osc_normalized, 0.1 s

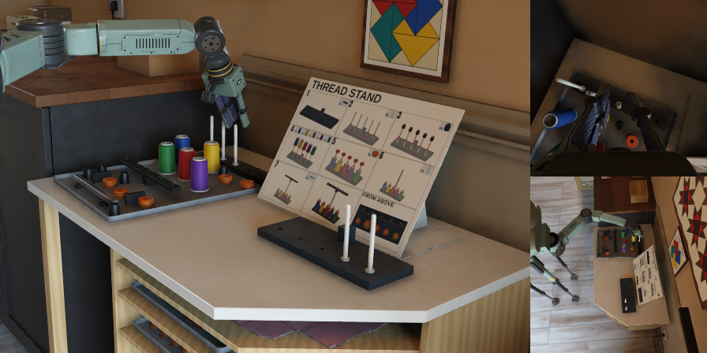R 942 118 138, 48 13 -87, 25 -97 0, 30. Base. Camera -231 -1182 538, 67 68 -30, 72 -69 2

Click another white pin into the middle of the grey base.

[0.001, 0.001, -0.056, 0.000, 0.000, 0.000, 0.50, 0.000, 0.000, 0.000]
